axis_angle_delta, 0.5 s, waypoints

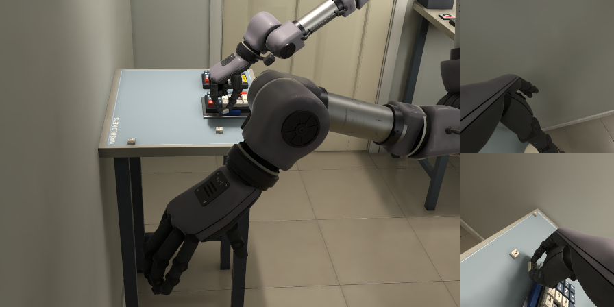R 184 -338 50, 0 0 -100, 99 -14 0, 2, tips 14 34 124, 22 59 125, 5 43 67, -12 41 59, -27 37 54. L 487 387 215, 0 0 -100, -100 0 0, 96, tips 15 12 123, 26 -105 124, 5 -106 125, -16 -106 122, -40 -102 103. Base. Camera 656 912 700, -32 -80 -51, -94 35 4

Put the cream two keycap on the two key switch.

right position: -2.1 -2.0 1.5; rotation: 0.01 0.00 1.00 51.1; gripper: 0.0; thumb: 0.2 1.1 -0.4; index: -0.1 -1.1 -0.4; middle: 0.0 0.1 -0.4; ring: 0.0 0.2 -0.3; little: 0.0 0.1 -0.3
left position: 0.0 -0.1 0.0
